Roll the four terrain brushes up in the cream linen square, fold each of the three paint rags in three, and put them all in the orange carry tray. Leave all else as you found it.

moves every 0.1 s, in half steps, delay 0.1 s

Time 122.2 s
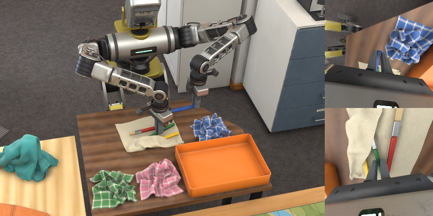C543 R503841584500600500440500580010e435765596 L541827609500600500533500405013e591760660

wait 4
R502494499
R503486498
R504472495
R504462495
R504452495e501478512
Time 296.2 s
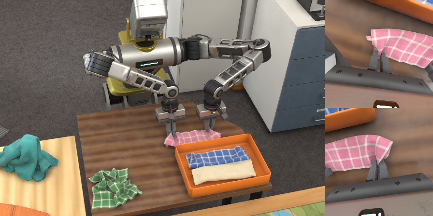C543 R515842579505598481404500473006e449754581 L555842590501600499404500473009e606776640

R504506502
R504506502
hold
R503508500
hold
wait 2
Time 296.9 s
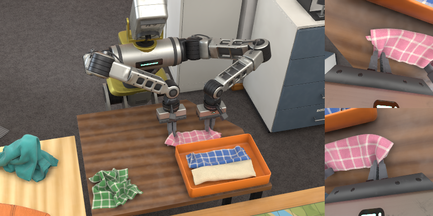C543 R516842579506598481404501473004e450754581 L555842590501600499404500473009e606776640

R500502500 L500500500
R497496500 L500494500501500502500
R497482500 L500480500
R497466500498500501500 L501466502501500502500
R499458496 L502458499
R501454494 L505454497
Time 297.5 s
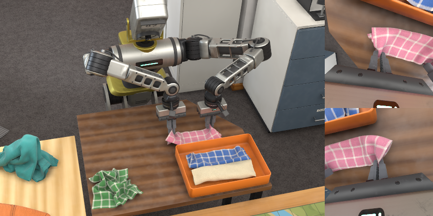C543 R516837579506598480404500473004e448753582 L555837590499600500404500473009e606775641

R505446489 L508446490
R510440483 L511440485
R511438478 L516438477497500500500e492476503
R513440474 L519440475e490472502
R518442473 L520444473497502500500e489478498
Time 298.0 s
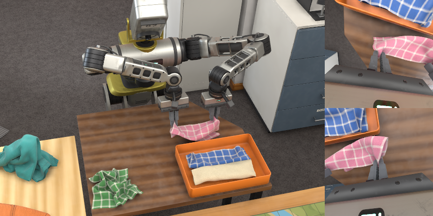C543 R518822575506598480404500473004e445750584 L558822586499600499404499473009e605771642

R523446469497500500500 L523448469496502498500
R527450466496502501500e524490513 L529448465496502498500
R530452467496502501500 L532450463496502498500
R526464472496502498500 L527464469
R518478480 L518478477497502500500
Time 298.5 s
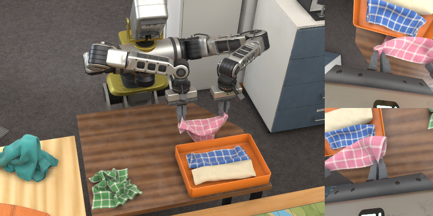C543 R525807567506597478403500474004e449748586 L566808577500600496403499475009e602766640

R508490490497500500500 L508490487
L502498496
R500500500
hold
hold
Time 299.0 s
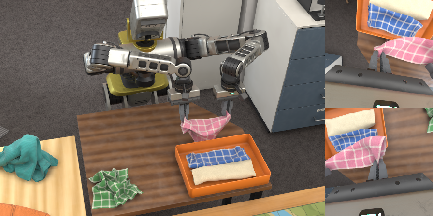C543 R526806565506597477403500474004e451748587 L567806575501600495403499476009e601765639

hold
R496506505 L496506508
R490514514 L492512516
R486524525501500502500 L487522526503498500500
R481530533503500500500 L483532534506498501500
R481536535 L479536537
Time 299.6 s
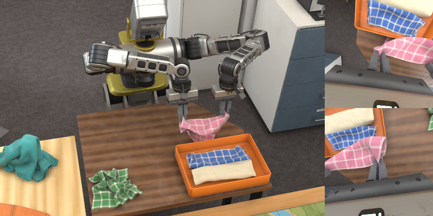C543 R524808568506597477403500474004e450748587 L565808578501600496403500475009e602766641

R479536537 L479536537503500500500
R480538534501498502500 L481538535503500500500
R480538534504498502500e492496503 L481540535
R480540534e494496502 L481542535503498500500
R480540534e494500499 L481542535
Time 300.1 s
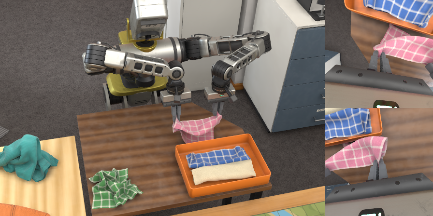C543 R519819577506598479404500473004e446747586 L560818588500600499403500475009e606770644

R481542533e498502497 L481542533501500502500
R483542531503498500500e500504497 L480540531501500502500
R485540528 L484538529
R486538525 L487536526e503506505
R489538522 L489532522501500502500
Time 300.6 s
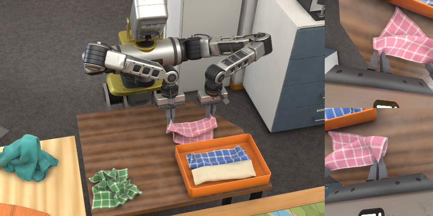C543 R514830586506598480404500473004e446747586 L555830597500600500404500474009e608773646

R491536521 L489528520
R492534516 L492524516
R494530512 L495516513
R496526508 L496510508
R499520506 L498506504
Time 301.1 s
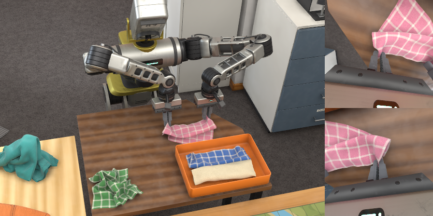C543 R512839590506598480404500473004e448749585 L552837602499600500404499474009e609775647

R500514503
R500510500
L500500500
hold
hold
R497504500500500500510
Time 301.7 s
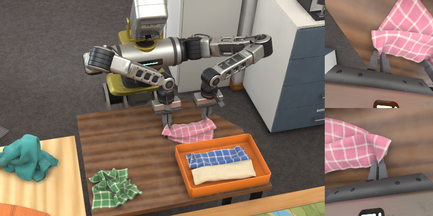C543 R511842591506598480404500473004e450750585 L552837602499600500404499473009e609775647

R493504497500500500515
R490504497
R488504496501500502508
R488504496
R490504497500500500509
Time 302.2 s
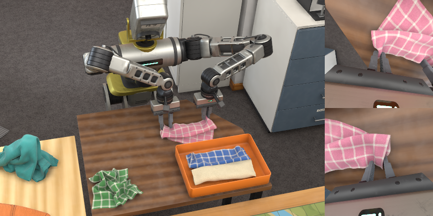C543 R510842591506598480404500473026e449750584 L552837602499600500404499473009e609775647

R490504497
R490504497e493494505
R492504499
hold
hold
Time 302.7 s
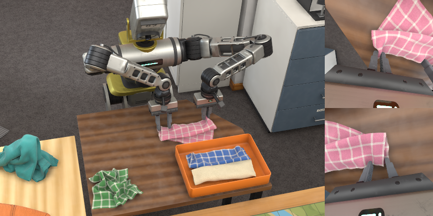C543 R508842590506598480404500472035e447749585 L552838602499600500404499473009e609776647

R499504498
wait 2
R500492500506500501500
R504482502512500504497
R512482506521500505500
R518492512523500506500
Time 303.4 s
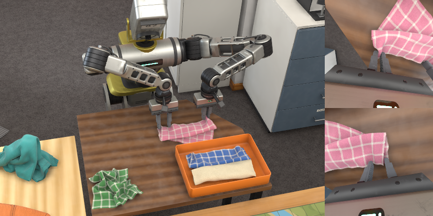C543 R508840591504599486404500473032e445750584 L552837602499600500404499473009e609776647

R513506508521500505500
R504514502515500504500
R500516500
R500512500503500500500
R500508500
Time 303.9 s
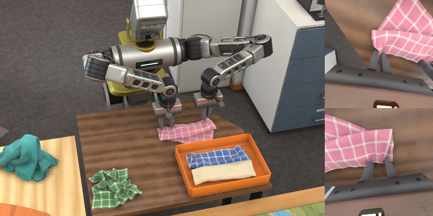C543 R510842592500600500404500473032e446756579 L552837602499600500404499473009e609776647

hold
hold
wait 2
R500504500500500500495
hold
hold
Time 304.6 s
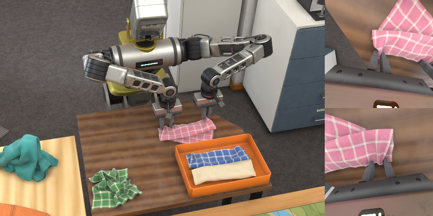C543 R511842592500600501404500473027e446757579 L552837602499600500404499473009e609776647

R501504502
R501502502500500500495
hold
R502504499500500500494
R503502500
R503502500500500500495
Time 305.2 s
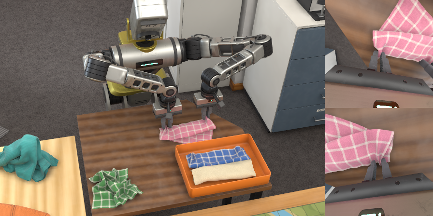C543 R511842592500600500404500473016e447757579 L552837602499600500404499473009e609776647

R503504500
R503504500500500500497
hold
R500504500501500502497
hold
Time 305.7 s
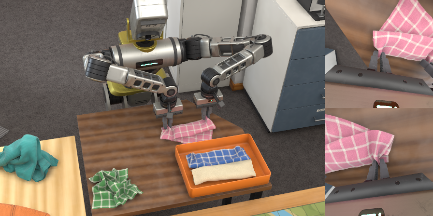C543 R512842592500600500404501473008e447757579 L552837602499600500404499473009e609776647

R501504502
hold
R503502500
R501502502500500500490
hold
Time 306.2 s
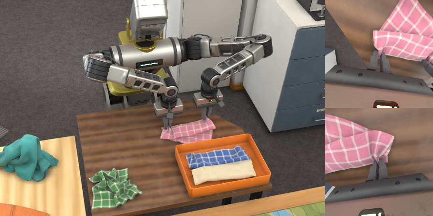C543 R512842592500600501404500473005e448757579 L552837602499600500404499473009e609776647

R500502500
hold
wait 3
R497502500500500500510
R494502499500500500515
R490502497
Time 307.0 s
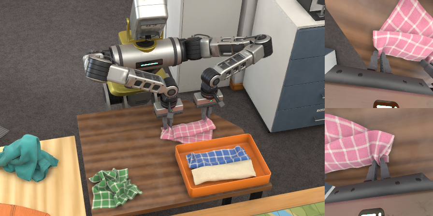C543 R512842592500600501404500473019e448757579 L552837602499600500404499473009e609776647

R490500497498500501508
R490500497
R492502499
R494502499
hold
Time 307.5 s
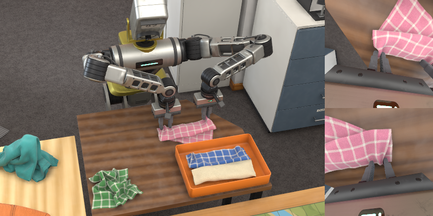C543 R509842592500600500404500473027e446757579 L552837602499600500404499473009e609776647

hold
R500496500
R502492499499502498495
R505494497
R504498495
hold
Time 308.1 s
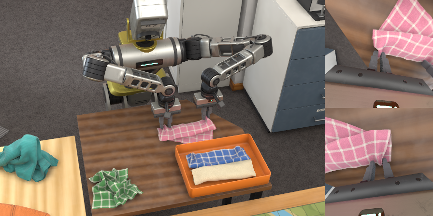C543 R510841591500600500404500474022e445756579 L552837602499600500404499473009e609776647

hold
R500500500500500500493
R501500502
hold
hold
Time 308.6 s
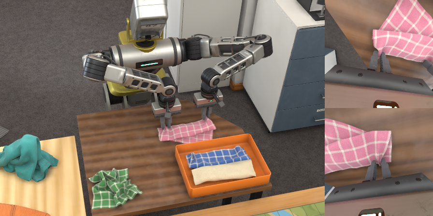C543 R510841591500600500404500474015e445756579 L552837602499600500404499473009e609776647

R502500499500500500494
hold
R503500500
R501500502500500500495
hold
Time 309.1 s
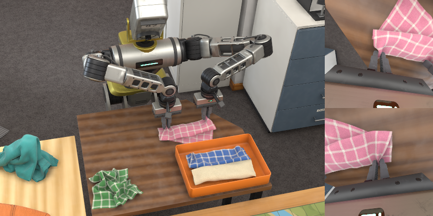C543 R510841591500600500404500473003e446756579 L552837602499600500404499473009e609776647

hold
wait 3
R499496498 L500496500
R499488498 L502490499
R499472496 L502480496
R500458493 L502472496
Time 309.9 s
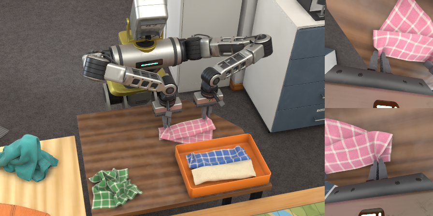C543 R511839591501600500404500473003e445756579 L552836602499600500404499474009e609775647

R501450492 L504464495
R500446490e490480514 L504458492
R501440484498500501500 L505450487499500498500e491474501
R505434479 L506442481
R507428475496500501500 L509430474498500497500
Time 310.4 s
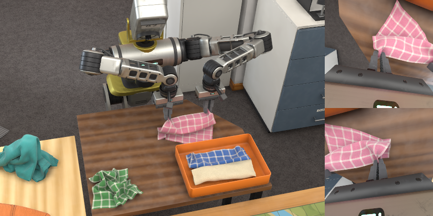C543 R511824588501600499404500473003e442751582 L553824599499600500404499473009e608771648

R508424470496500501500 L513424469496500498500
R510422466494500499500 L513420466494500499500
R510424466494500499500e503480518 L515422465494500499500e481470494
R509428467494500499500 L514426468496500498500e480468492
R510432469494500499500 L513430469496500498500e480472489
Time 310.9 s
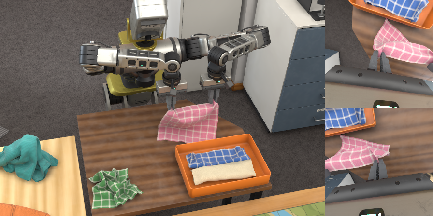C543 R514803580502600495404500473003e441747586 L556804591500600496404499474009e604764646

R510436469494500499500 L513434469495500496500e479474488
R510436469 L513436469495500496500e479476488
R511438470496500501500 L513438469496500498500e478476486
R511442470496500501500 L514442471496500498500
R508456477496500501500 L511456478
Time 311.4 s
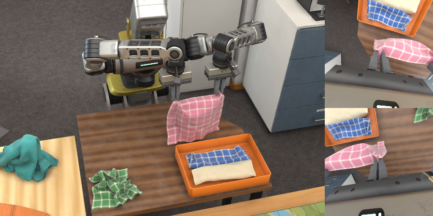C543 R517786572502600492404500473003e445744589 L559786583501600492403499474009e598757643

R506472484 L507472485
R501486492497502500500 L504488492497500500500
R499496496
hold
L502502499
